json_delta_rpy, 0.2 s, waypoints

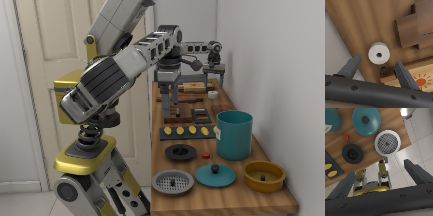R 310 -142 253, 0 0 -100, 0 -100 0, 110. L 363 673 68, 0 1 -100, -96 28 0, 76. Base. Camera 517 -1041 603, -23 90 -36, 97 24 -3

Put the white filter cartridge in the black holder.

{"right": {"position": {"x": 0.1, "y": 0.0, "z": -0.1}}, "left": {"position": {"x": -1.2, "y": -1.8, "z": -23.0}, "rotation": {"roll": -0.1, "pitch": 0.0, "yaw": 0.0}}, "base": {"forward": -0.3, "left": 0.0, "turn_left": 0.0}}
